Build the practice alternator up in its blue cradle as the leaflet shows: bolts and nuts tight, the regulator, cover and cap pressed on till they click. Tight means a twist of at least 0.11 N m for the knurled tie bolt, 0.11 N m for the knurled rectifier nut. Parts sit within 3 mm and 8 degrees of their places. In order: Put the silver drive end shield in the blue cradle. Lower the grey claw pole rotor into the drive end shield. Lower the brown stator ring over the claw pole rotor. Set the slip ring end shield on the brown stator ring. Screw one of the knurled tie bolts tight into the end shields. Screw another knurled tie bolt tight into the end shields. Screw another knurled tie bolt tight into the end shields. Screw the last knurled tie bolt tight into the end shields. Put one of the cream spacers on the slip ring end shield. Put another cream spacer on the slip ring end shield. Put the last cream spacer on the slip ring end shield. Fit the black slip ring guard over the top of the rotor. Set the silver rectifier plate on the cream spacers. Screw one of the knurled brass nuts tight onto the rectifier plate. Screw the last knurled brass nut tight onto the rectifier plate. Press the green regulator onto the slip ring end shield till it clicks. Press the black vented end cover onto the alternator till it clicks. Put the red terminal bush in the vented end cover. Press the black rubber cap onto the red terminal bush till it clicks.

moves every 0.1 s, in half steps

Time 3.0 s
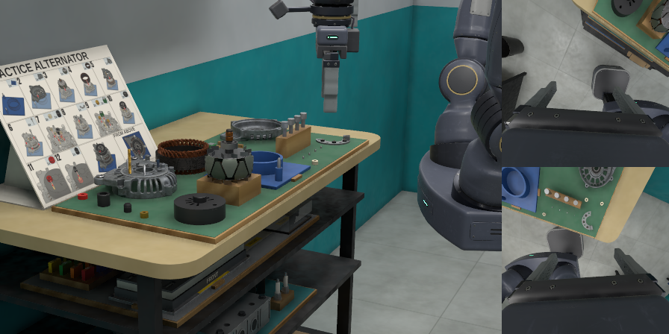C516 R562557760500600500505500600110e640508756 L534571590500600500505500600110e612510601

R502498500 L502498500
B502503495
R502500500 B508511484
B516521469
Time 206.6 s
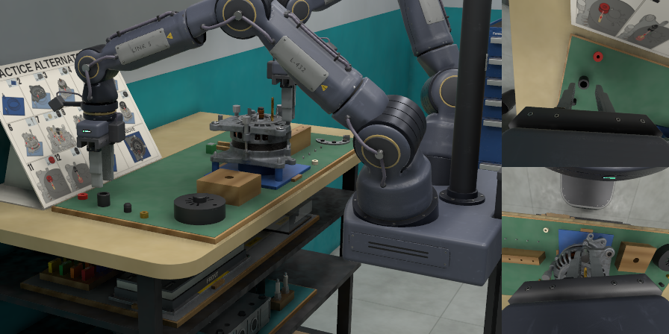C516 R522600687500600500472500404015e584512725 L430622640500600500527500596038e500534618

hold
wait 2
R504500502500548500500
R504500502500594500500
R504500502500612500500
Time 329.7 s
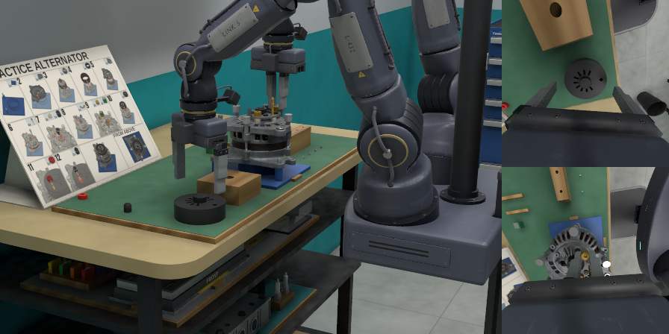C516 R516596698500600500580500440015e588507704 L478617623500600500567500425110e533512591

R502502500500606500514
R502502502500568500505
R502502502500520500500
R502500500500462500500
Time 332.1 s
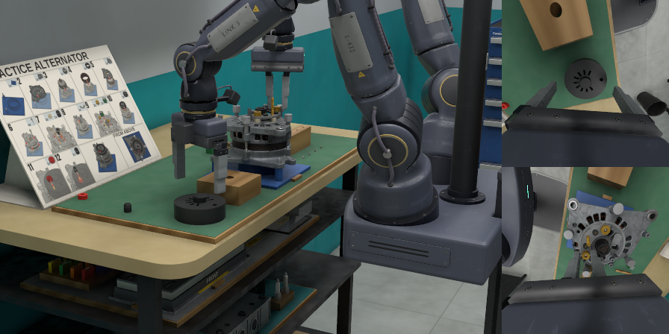C516 R516596698501600500400501502020e585512725 L478617623500600500567500425110e533512591

R502500500500390500500
R502500502500388500500
R502500502500390500500e496508515
R502498500498388500500
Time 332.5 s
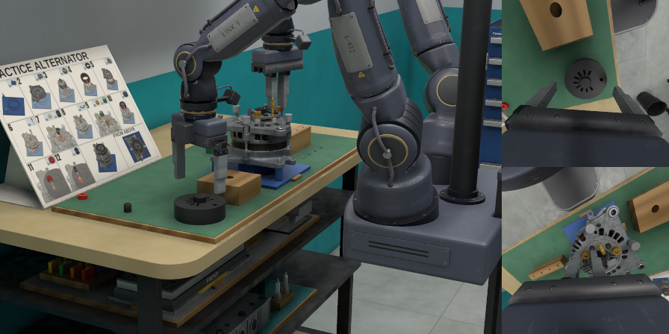C516 R516596698501600500432501427020e584514729 L478617623500600500567500425110e533512591

R502498498498396500480
R502498502500438500500
hold
hold
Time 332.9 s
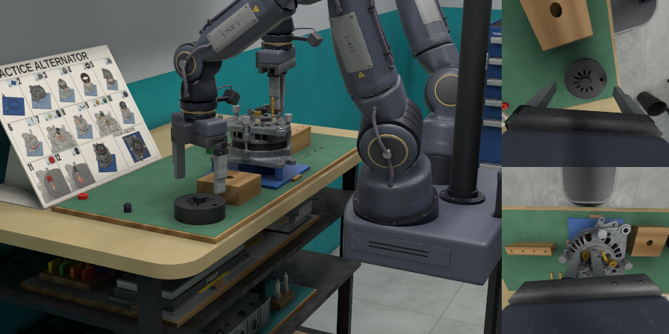C516 R516596698501600500463500407015e583515732 L478617623500600500567500425110e533512591

R502500500
hold
hold
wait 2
R504500502500548500500
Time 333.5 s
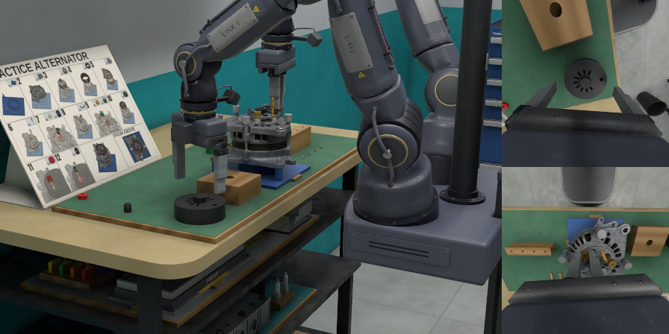C516 R516596698501600500460500409015e583515732 L478617623500600500567500425110e533512591

R504500500500594500500
R504500500500610500500
R504500500500612500500
R504500500500610500500
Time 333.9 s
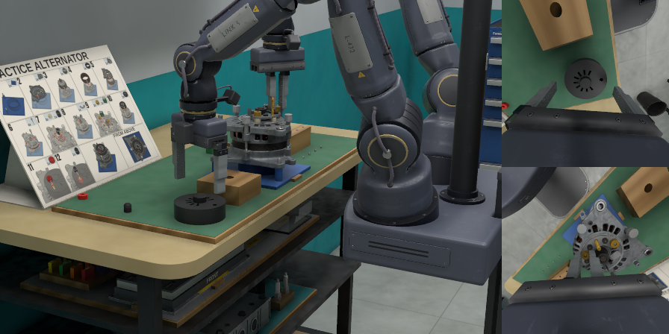C516 R516596698500600499406500467015e584513728 L478617623500600500567500425110e533512591

R502500500502610500500
R502500500502608500500
R502500500500610500500
R502500500500610500500
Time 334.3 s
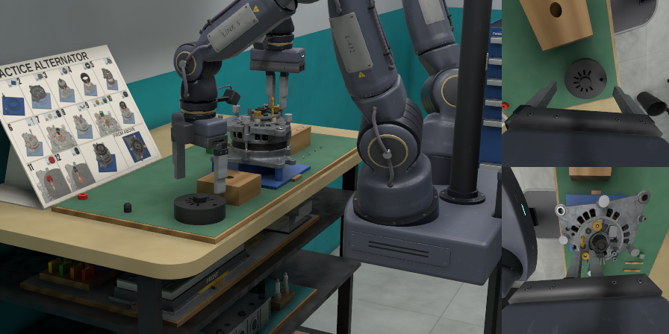C516 R516596698500600500412500547015e585511724 L478617623500600500567500425110e533512591

R502500500500612500500
R502500500500610500500
R502500500500610502500
R502500502500612502500
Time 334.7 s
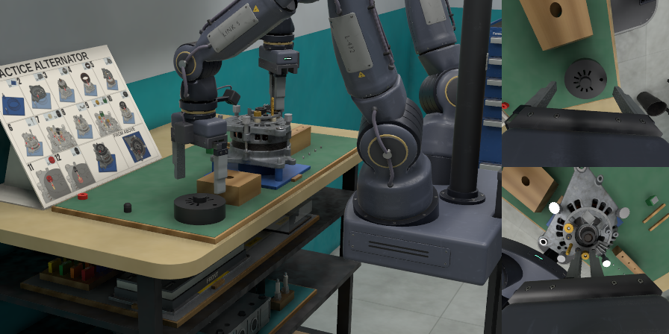C516 R516596698500600500474500597015e586509719 L478617623500600500567500425110e533512591

R502500502500610500500
R502500502500610500500
R502500502500610500500
R502500502500610500500
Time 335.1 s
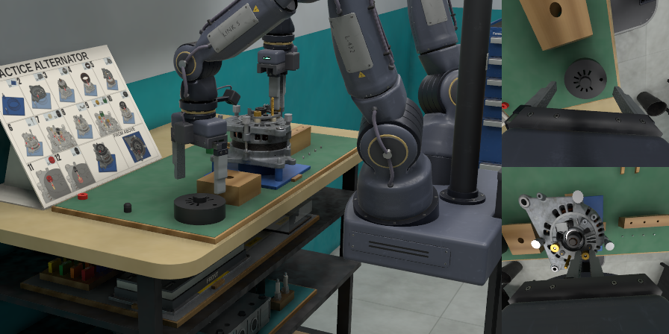C516 R516596698500600500554500584014e587508715 L478617623500600500567500425110e533512591

R502500502500612500500
R502500502500610500500
R502500502500612500500
R502500502502610502500e502496468
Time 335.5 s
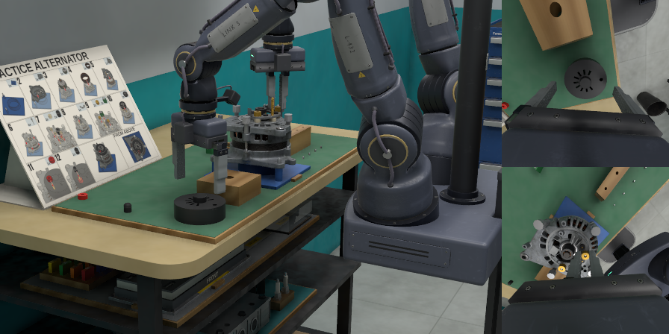C516 R516596698500600500598500518014e588507711 L478617623500600500567500425110e533512591

R502500500502610502500
R504500500500610500500
R502500500500608500500
R502500500500610500500
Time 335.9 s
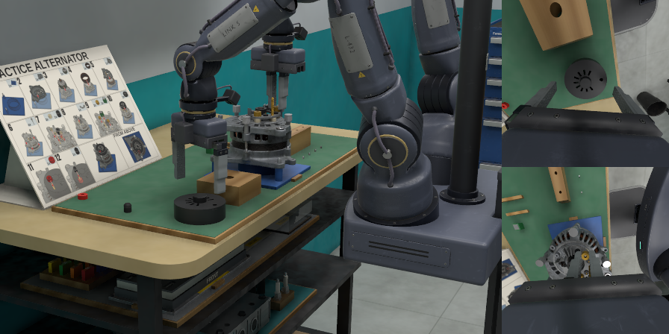C516 R516596698500600500580500440014e588507704 L478617623500600500567500425110e533512591

R502500500500604502514
R502500500500566502506
R502500500500520500500
R502500502500460500500
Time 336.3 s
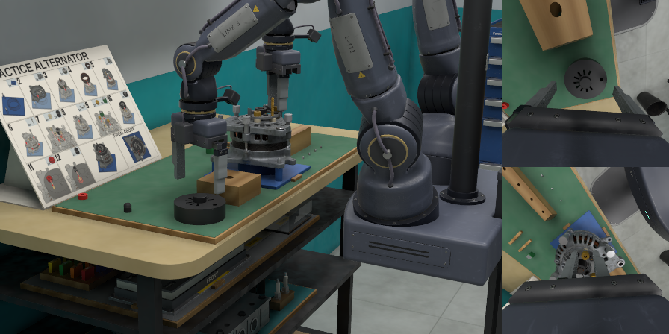C516 R516596698500600500554500416022e588507700 L478617623500600500567500425110e533512591

R502498502500412500500
R502498502500394500500
R502498500500390500500
R502498500500386500500
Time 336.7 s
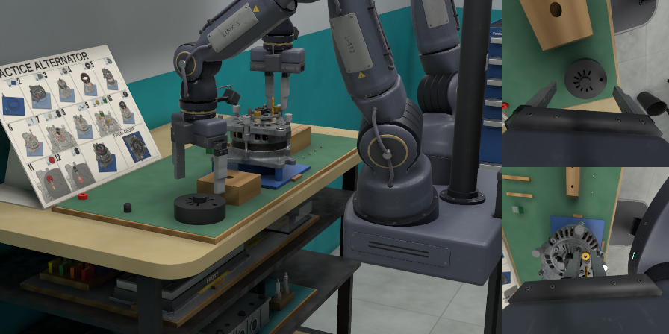C516 R516596698500600500598500479020e588507706 L478617623500600500567500425110e533512591

R502498500500388500500
R504500500500390500500
R504500500498392500500
R502500500498388500500
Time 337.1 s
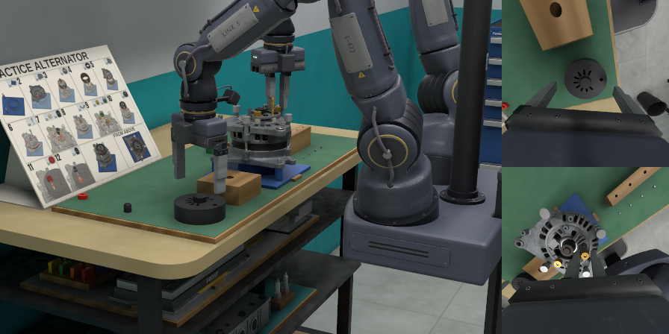C516 R516596698500600500581500558020e588508712 L478617623500600500567500425110e533512591

R502498502500386500500
R502498502500390500500
R502498500500390500500
R502500500500390500500
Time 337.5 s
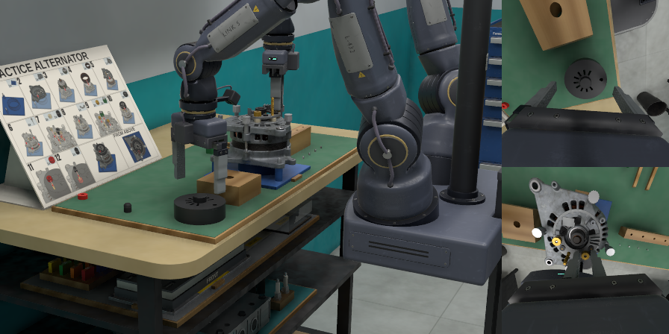C516 R516596698500600500511500599020e587509717 L478617623500600500567500425110e533512591

R504500500500390500500
R504500500500390500500
R502498502500388500500
R502498500500390500500
